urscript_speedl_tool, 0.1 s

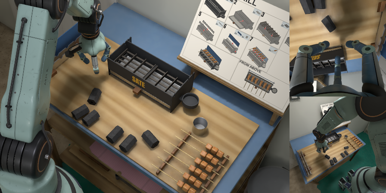R -169 1091 968, 1 100 4, -16 -4 99, 50, tips 0 -33 147, 29 16 147, -28 16 146. Base. Camera 1242, 0 80 60, 100 0 0

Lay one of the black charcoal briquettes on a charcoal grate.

speedl(in_tool([0.012, -0.014, 0.009, 0.00, 0.00, 0.00]), a=5)
rq_move(121)
set_thumb([0.000, -0.057, 0.000])
set_index([0.050, 0.025, 0.000])
set_middle([-0.050, 0.030, 0.000])
set_base([0.000, 0.000, 0.00])
